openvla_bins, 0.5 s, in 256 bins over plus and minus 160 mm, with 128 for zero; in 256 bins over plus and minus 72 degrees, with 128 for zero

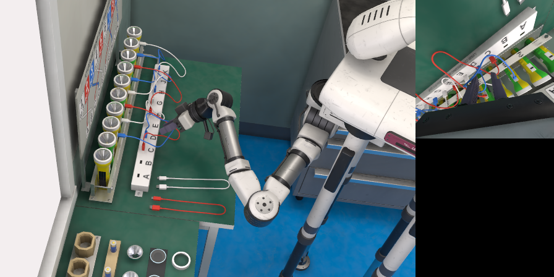R -139 -34 1868, -79 37 49, -30 45 -84, 28. Base. Camera 2285, 12 -65 -75

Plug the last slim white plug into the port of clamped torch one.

138 158 101 52 171 171 65 128 128 128
